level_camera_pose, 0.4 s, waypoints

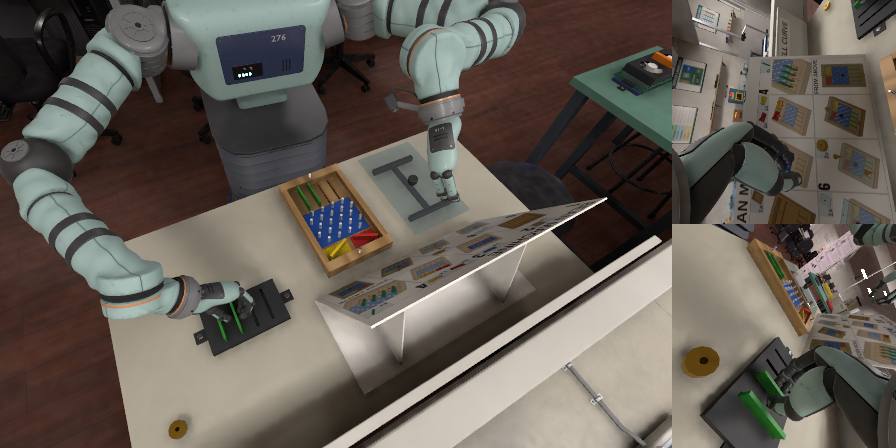R -162 624 213, 10 98 -18, 88 0 48, 12, tips 13 27 104, 18 52 105, 4 52 105. L 205 429 363, 47 88 -6, 14 0 99, 14, tips 12 -26 105, 18 -52 105, 4 -52 105. Base. Camera 653, 4 83 56, 100 -4 0
R460656303510598482588500548012t500500500i500500500m500500500 L551607341547588494514500599014t500500500i500500500m500500500 B500500500

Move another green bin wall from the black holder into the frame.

R460656303510598482588500548004t500504500i500495500m500495500 L551607341547588494514500599013m500501500
